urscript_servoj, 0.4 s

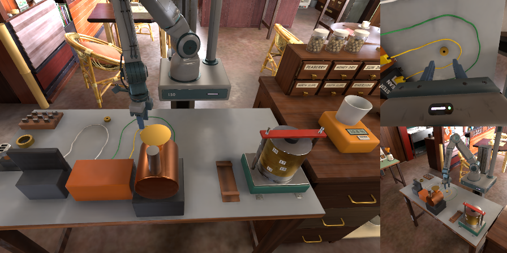R joints 72 33 47 134 -49 32 -64, 363 -182 85, 0 1 -100, -98 19 1, 45. Torso joints 559. Base. Camera 998 -55 659, -72 7 -69, 7 100 3
servoj([1.2494, 0.5792, 0.8200, 2.3408, -0.8538, 0.5570, -1.1229])
rq_move(150)
set_torso([0.559])
set_base([0.000, 0.000, 0.0000])

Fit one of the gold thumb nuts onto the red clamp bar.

servoj([1.2182, 0.6262, 0.7448, 2.3418, -0.9520, 0.5135, -1.0690])
set_base([0.000, 0.000, 0.0001])
